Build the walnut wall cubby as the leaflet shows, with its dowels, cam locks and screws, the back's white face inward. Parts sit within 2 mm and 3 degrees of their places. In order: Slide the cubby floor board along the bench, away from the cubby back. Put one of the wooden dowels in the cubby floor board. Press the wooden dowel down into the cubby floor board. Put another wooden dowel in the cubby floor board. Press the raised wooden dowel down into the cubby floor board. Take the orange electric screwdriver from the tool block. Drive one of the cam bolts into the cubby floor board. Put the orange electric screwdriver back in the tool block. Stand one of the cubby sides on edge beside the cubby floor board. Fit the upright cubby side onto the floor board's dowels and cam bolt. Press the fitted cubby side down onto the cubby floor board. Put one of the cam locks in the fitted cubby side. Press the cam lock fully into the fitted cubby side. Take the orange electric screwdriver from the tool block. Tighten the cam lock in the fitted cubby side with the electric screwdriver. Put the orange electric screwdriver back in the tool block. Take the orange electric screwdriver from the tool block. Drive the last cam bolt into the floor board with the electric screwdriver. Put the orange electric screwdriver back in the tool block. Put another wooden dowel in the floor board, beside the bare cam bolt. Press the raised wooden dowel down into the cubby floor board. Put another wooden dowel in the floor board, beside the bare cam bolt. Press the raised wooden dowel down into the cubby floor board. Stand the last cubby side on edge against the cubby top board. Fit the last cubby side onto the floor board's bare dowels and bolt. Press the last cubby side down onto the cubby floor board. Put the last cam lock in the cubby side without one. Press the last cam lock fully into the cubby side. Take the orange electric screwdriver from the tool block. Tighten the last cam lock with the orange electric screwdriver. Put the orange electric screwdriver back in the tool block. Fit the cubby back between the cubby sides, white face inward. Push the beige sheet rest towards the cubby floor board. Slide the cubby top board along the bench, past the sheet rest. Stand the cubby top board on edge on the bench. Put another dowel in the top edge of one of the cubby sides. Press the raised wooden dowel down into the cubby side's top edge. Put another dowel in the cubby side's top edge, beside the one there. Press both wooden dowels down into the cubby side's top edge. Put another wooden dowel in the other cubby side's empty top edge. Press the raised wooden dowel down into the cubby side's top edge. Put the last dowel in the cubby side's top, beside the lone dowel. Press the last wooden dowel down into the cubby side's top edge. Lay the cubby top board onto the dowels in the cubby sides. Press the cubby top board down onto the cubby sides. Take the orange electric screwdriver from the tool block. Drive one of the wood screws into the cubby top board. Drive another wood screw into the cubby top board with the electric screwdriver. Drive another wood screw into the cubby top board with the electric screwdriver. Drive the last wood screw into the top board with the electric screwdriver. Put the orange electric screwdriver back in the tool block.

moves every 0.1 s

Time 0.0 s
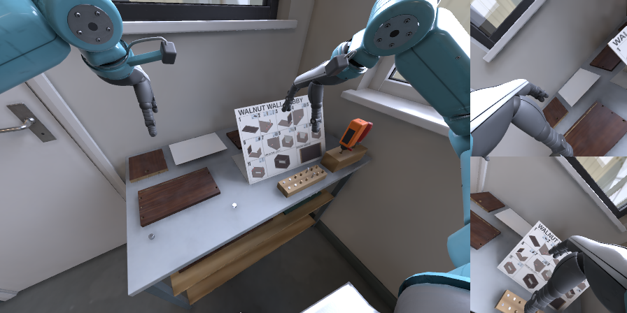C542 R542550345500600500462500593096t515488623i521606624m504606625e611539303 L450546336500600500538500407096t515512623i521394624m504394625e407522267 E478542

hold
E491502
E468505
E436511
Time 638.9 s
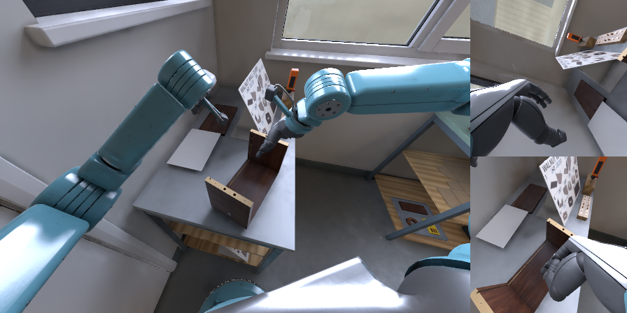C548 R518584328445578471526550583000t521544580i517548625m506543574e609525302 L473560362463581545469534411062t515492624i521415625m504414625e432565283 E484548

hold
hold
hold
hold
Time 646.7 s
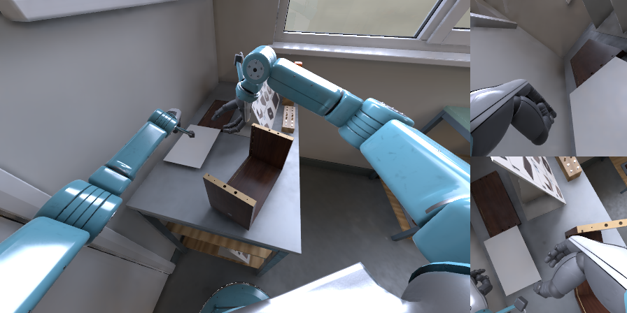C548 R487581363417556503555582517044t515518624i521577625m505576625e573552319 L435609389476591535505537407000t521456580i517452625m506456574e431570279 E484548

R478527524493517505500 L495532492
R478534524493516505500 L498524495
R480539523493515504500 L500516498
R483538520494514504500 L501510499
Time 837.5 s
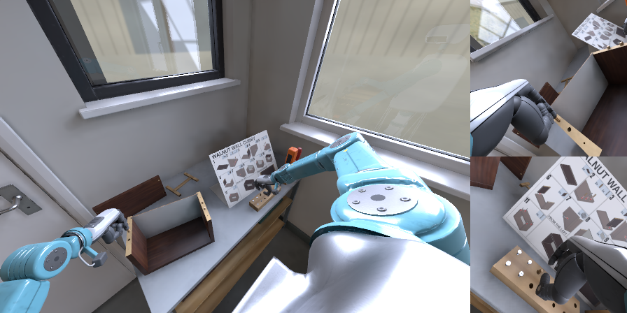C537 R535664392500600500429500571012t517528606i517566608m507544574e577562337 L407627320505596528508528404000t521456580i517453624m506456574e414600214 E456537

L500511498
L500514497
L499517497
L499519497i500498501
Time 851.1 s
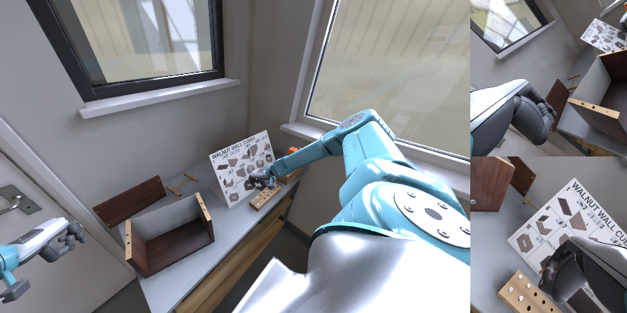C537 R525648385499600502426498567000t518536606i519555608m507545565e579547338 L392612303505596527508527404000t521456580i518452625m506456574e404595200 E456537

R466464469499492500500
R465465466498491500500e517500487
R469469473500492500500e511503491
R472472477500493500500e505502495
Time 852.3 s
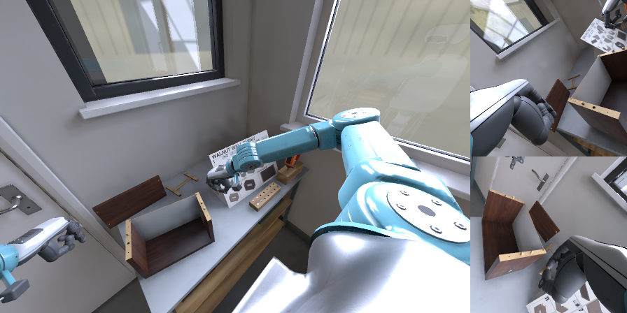C537 R481618352498600502408497539000t518536606i519555608m507545565e575546340 L392612303505596527508527404000t521456580i518452625m506456574e403595200 E456537

R457501475500492501500
R457502476500492501500
R457503476500492501500
R456502476501491501500
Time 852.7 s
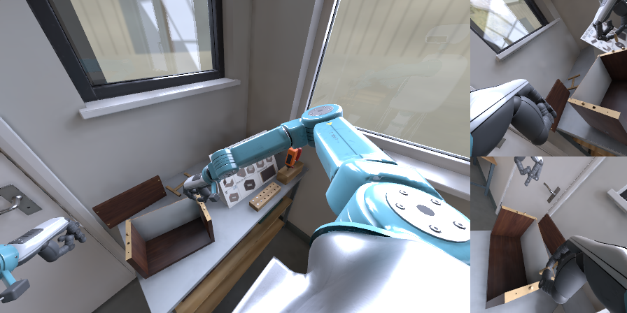C537 R463619341497600502404496528000t518536606i519555608m507545565e557546346 L392612303505596527508527404000t521456580i518452625m506456574e403595200 E456537

R457503476501492501500
R457503476501492501500e455501503
R457503476500492501500
R456502476500492501500
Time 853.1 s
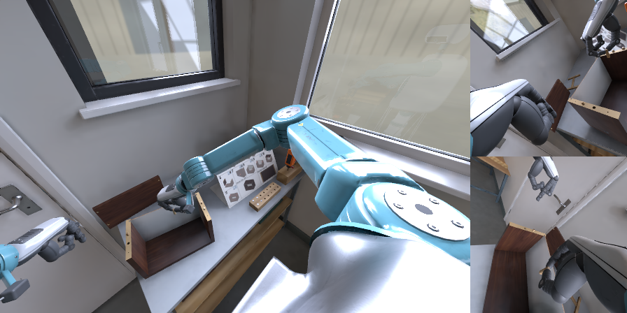C537 R447620332496600503402496518000t518536606i519555608m507545565e538547347 L392612303505596527508527404000t521456580i518452625m506456574e403595200 E456537

R457503476501492501500
R457503476501492501500
R457502476501491501500e455501488
R457503476501492501500e455499485
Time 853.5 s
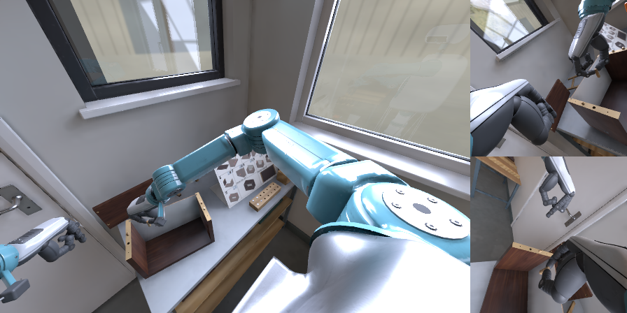C537 R426622321495600503400495504000t518536606i519555608m507545565e519549344 L392612303505596527508527404000t521456580i518452625m506456574e403595200 E456537

R458503477501492501500e458501483
R462504479500493501500
R473510485500495501500
R484515491500497501500
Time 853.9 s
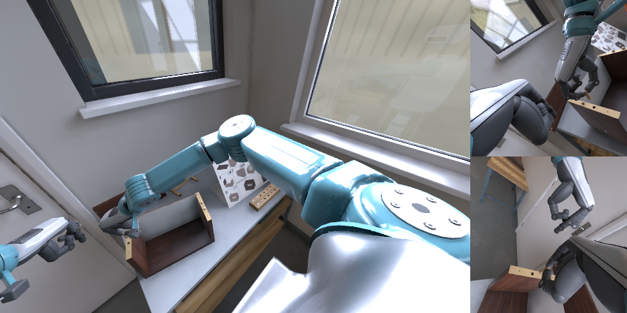C537 R412625313494600503400494495000t518536606i519555608m507545565e504550337 L392612303505596527508527404000t521456580i518452625m506456574e404595200 E456537

R494514497
R499509500
hold
hold
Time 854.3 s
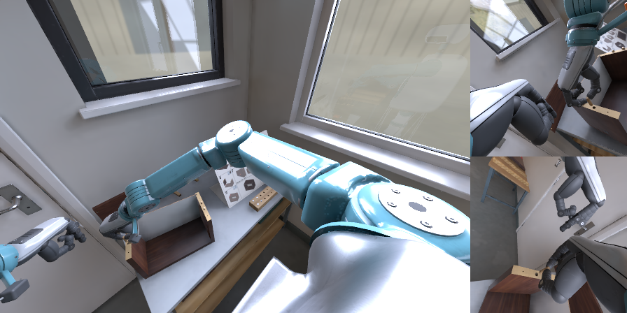C537 R411628312494600503400494495000t518536606i519555608m507545565e502553335 L392612303505596528508527404000t521456580i518452625m506456574e403595200 E456537

R500500500
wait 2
R500500500500500499500
hold
R499501500499500498500
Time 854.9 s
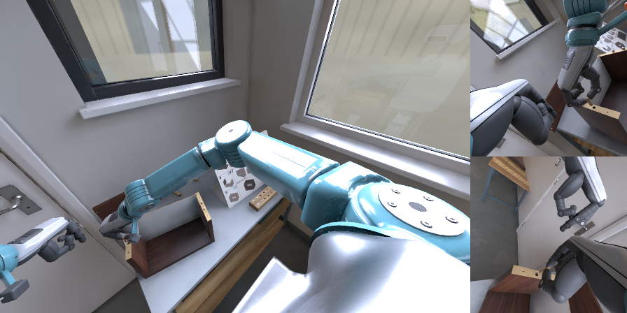C537 R412628312494600503400495495000t518536606i519555608m507545565e501553335 L392612303505596528508527404000t521456580i518452625m506456574e403595200 E456537

R499502500498500497500
R500501500498500497500
R500501500499500498500
R500502500499500498500
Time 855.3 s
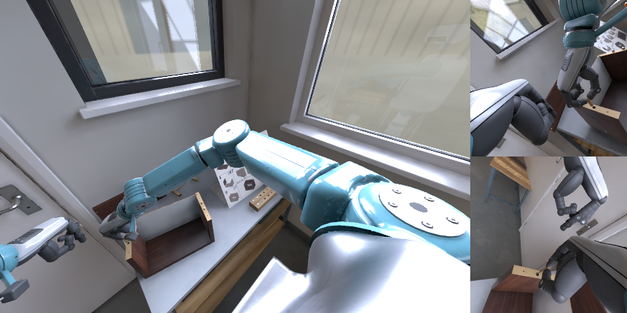C537 R411629312498600500400498495000t518536606i519555608m507545565e500552334 L392612303505596528508527404000t521456580i518452625m506456574e403595200 E456537

R500504500499500498500
R500504500
R500503500499500499500
hold
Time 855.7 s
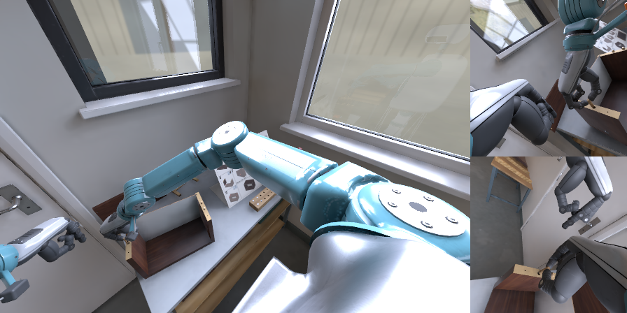C537 R412630312500600499400500495000t518536606i519555608m507545565e499553333 L392612303505596528508527404000t521456580i518452625m506456574e403595200 E456537

R500500500500500500500
hold
hold
R500501500
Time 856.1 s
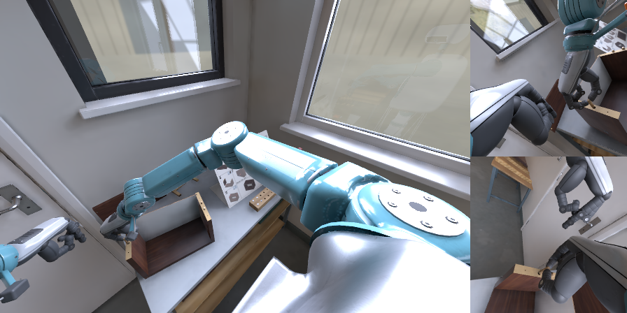C537 R412630312500600499400500495000t518536606i519555608m507545565e499553333 L392612303505596528508527404000t521456580i518452625m506456574e403595200 E456537

R500502499
R500503499
R500503500
R500503500
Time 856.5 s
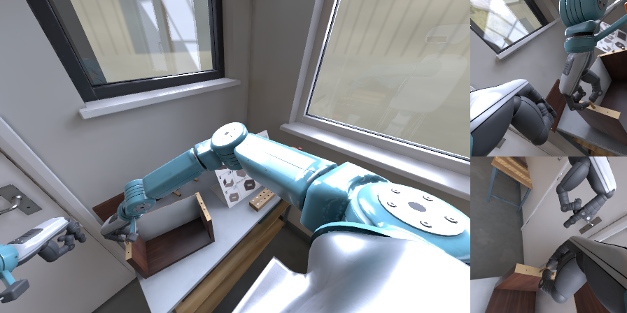C537 R412631312500600499400500495000t518536606i519555608m507545565e499554333 L392612303505596528508527404000t521456580i518452625m506456574e403595200 E456537

R500503500
hold
hold
hold
hold
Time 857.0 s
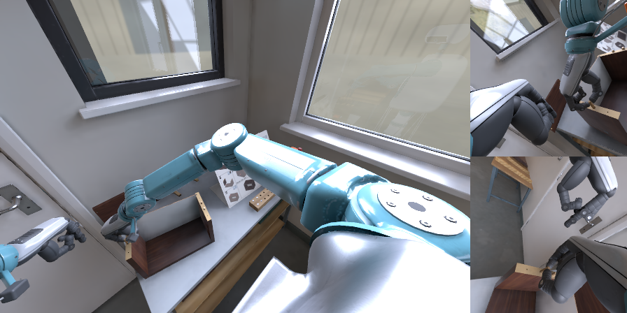C537 R412632312500600499400500495000t518536606i519555607m507545565e499554333 L392612303505596528508527404000t521456580i518452625m506456574e403595200 E456537

hold
hold
hold
Rt500502499i500498499
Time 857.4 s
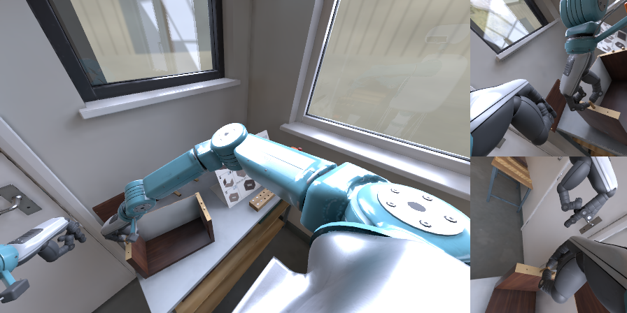C537 R412632312500600499400500495000t518536606i519555607m507545565e499554333 L392612303505596528508527404000t521456580i518452625m506456574e403595200 E456537

Rt500501500i500499500
Rt500499500i500501500
Rt500498500i500502500
Rt500497500i500502500
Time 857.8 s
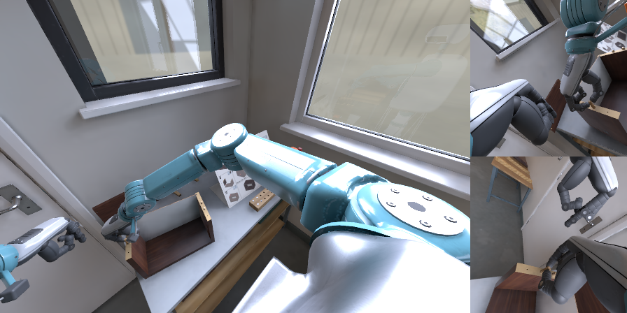C537 R412632312500600499400500495001t518534606i519556608m507545565e499554333 L392612303505596528508527404000t521456580i518452625m506456574e403595200 E456537

Rt500497500i499503500
R500500500t500495501i499507500m500499503
Rt500498500m500499505
Rt500499500m500500506
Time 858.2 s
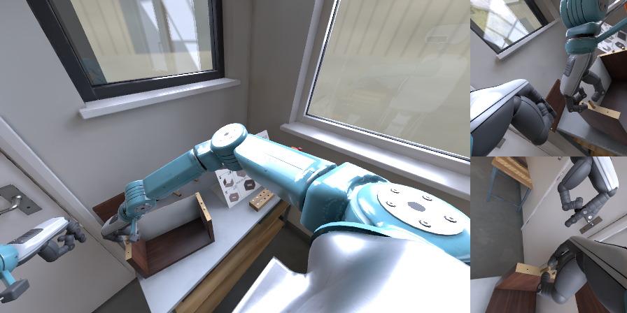C537 R412632312500600499400500495008t518530606i518563608m507544568e499554333 L392612303505596528508527404000t521456580i518452625m506456574e403595200 E456537

Rm500500506
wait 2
Rm500500502
hold
R500497500
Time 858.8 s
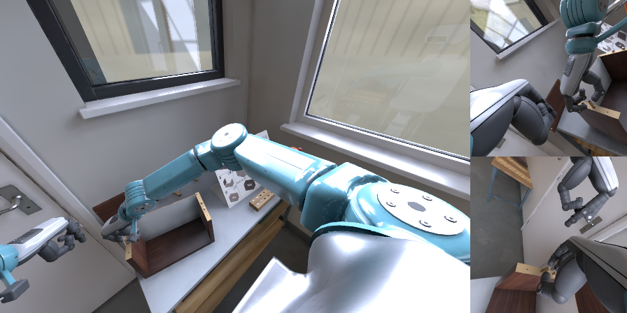C537 R412632312500600499400500495008t518531606i518564608m507544574e499554333 L392612303505596528508527404000t521456580i518452625m506456574e403595200 E456537

R500489500
R501481500e504486504
R505478500500501500500e506482506
R514479500500503500500
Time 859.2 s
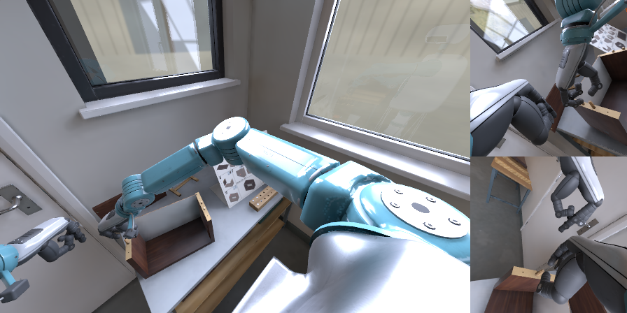C537 R412625312500600499400500496008t518531606i518564608m507544574e500549335 L392612303505596528508527404000t521456580i518452625m506456574e403595200 E456537

R529483501500506500500
R542486501500508500500
R550488501500510500500
R553487501500511499500 L503501501
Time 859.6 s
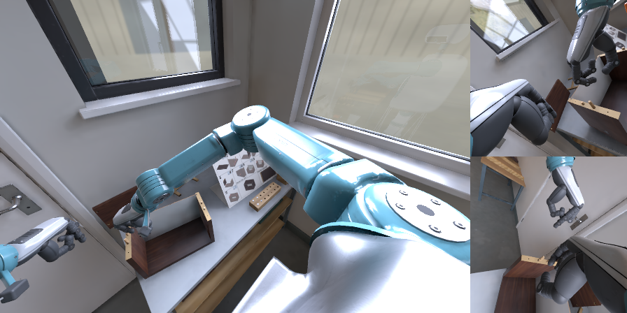C537 R428619312499600500400499507008t518531606i518564608m507544574e514545342 L392612303505596528508527404000t521456580i518452625m506456574e403595200 E456537

R554487501500511499500 L509503504
R553488501499511499500 L519505507
R552489501499510499500e543494507 L529506511
R546490501500509499500 L533508512
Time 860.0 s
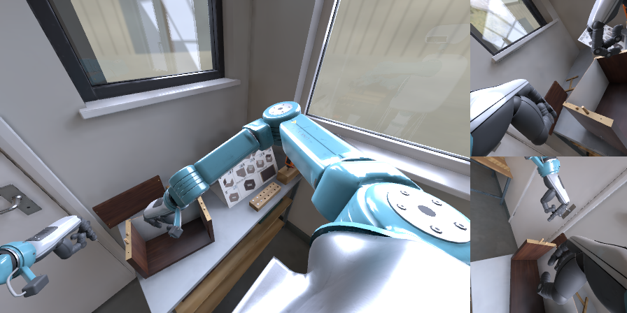C537 R450613313499600499403500522008t518531606i518564608m507544574e533544347 L399614306505596527508527404000t521456580i518452625m506456574e406597202 E456537

R535493501500507499500 L534509513
R522496501500505499500 L529511511
R510498500 L519513507
L510515503
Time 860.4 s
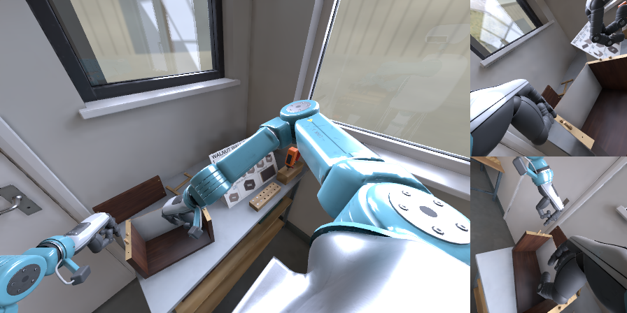C537 R460611314499600499405500530008t518531606i518564608m507544574e542544348 L410617310505596527508527404000t521456580i518452625m506456574e412601205 E456537

L504516501
L501512500
L500507500
hold
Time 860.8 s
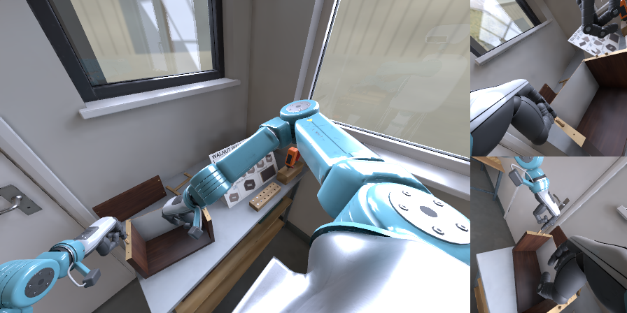C537 R461611313500600499404500530008t518531606i518564608m507544574e542543348 L412623311505596527508527404000t521456580i518452625m506456574e414603205 E456537

hold
hold
hold
hold
L499499500
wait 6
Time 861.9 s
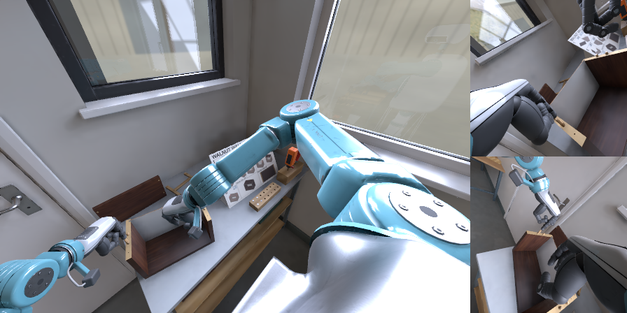C537 R461611313500600499404500530008t518531606i518564608m507544574e542543348 L412623311505596528508527404000t521456580i518452625m506456574e414603205 E456537

L500502500
L500504500
L500506499
L500507499
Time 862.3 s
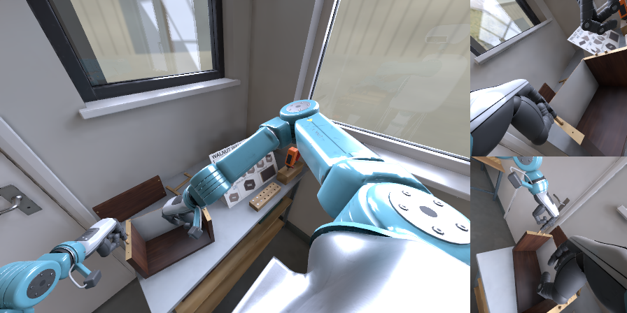C537 R461611313500600499404500530008t518531606i518564608m507544574e542543348 L412625310505596528508527404000t521456580i518452625m506456574e414603204 E456537

L500509499
L500510499
L499512499
L499515498i499499500
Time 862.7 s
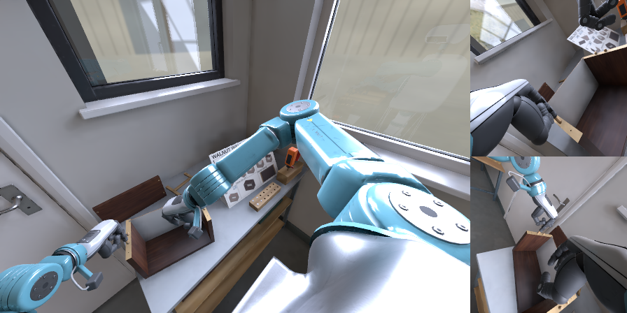C537 R461611314500600499404500530008t518531606i518564608m507544574e542544348 L411627311505596529508528404000t521456580i518453624m506456574e414604204 E456537

L500517498
L500519497
L500521497i500501500
L499524497i499500500
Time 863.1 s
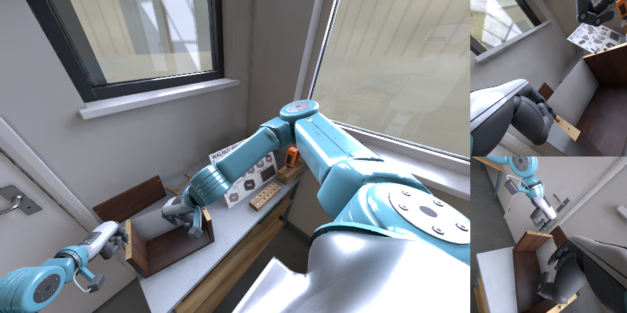C537 R461611314500600499404500530008t518531606i518564608m507544574e542544348 L411628311505595530508530405000t521456580i517453624m506456574e415604203 E456537

L499526496i500501500
L499528496i499498500
L499530495
L500531495
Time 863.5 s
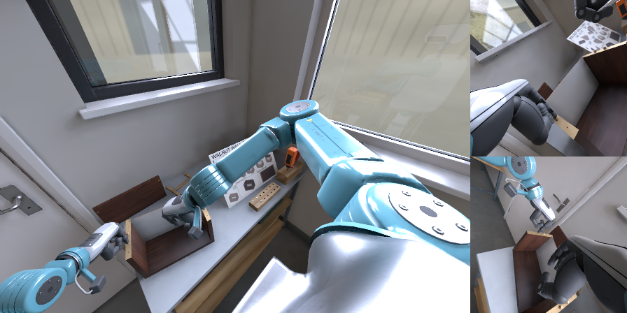C537 R460611314500600499404500530008t518531606i518564608m507544574e542544348 L411630311505595531508531405000t521456580i518454624m506456574e415605203 E456537

L499530495i499497501
L498501502500500500500
R498501502
Li499497501
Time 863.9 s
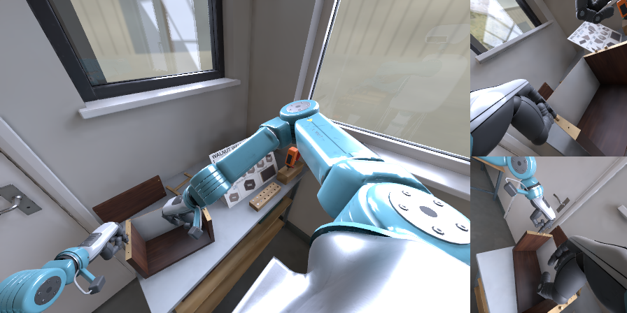C537 R461611313500600499404500530008t518531606i518564608m507544574e543543347 L411629311505595532508531405000t521456580i517454624m506456574e416605202 E456537

hold
hold
L500503500
hold
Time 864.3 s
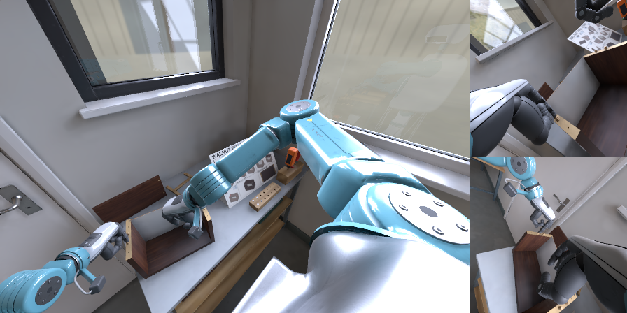C537 R461611314500600499404500530008t518531606i518564608m507544574e542543348 L411629311505595532508532405000t521456580i517452625m506456574e416605202 E456537

hold
hold
hold
R503496505500498500500 L500494500
R508491510500496500500 L499485499
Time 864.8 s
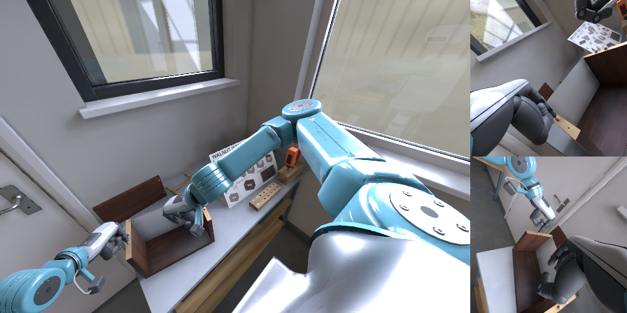C537 R462610315500600499404500528008t518531606i518564608m507544574e544543348 L411628311505595532508531405000t521456580i517451625m506456574e416605202 E456537

R514484517500493500500 L492480497499497499500
R519479522500491500500 L484482492497494499500i500501500
R521475526500489500500 L471490485495490498500i500502499
R522475528500489500500 L460497478493486497500
